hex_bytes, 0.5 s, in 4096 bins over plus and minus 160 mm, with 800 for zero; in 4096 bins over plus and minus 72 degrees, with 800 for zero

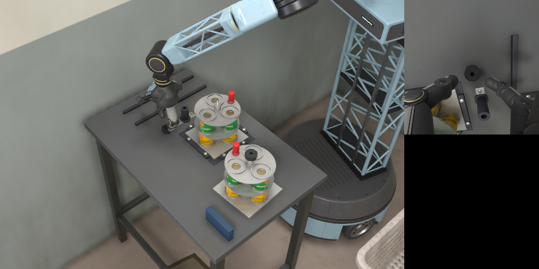R -130 1260 1281, 0 100 0, -46 0 89, 50, tips 0 -37 176, 30 124 157, 0 35 178, -30 125 157. Base. Camera 1324, 0 72 69, 100 0 0

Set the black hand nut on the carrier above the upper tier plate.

8078128737FF7FE76FACA8008008008007ED808800800800800800800800800800
